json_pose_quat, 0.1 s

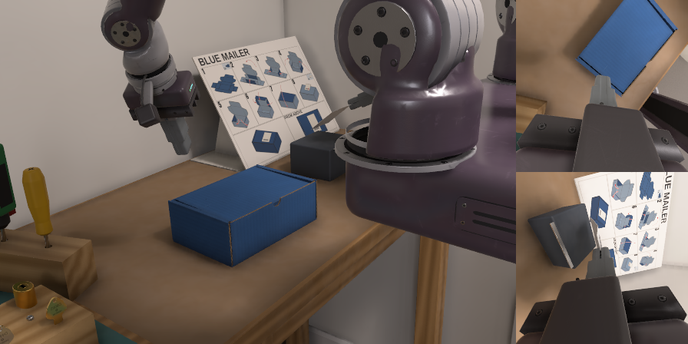R 462 -344 1021, 90 8 -43, 43 1 90, 0. L 478 126 1049, 16 -42 -89, -86 -50 8, 0. Base. Camera -181 642 1300, 65 -68 -35, -73 -68 -5
{"right": {"position": [0.462, -0.344, 1.021], "rotation": [0.358, 0.578, 0.615, 0.398], "gripper": 0.000}, "left": {"position": [0.478, 0.126, 1.049], "rotation": [0.146, 0.848, -0.477, 0.179], "gripper": 0.000}, "base": [0.000, 0.000, 0.000]}

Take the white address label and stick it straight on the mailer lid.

{"left": {"rotation": [0.145, 0.848, -0.477, 0.179]}}
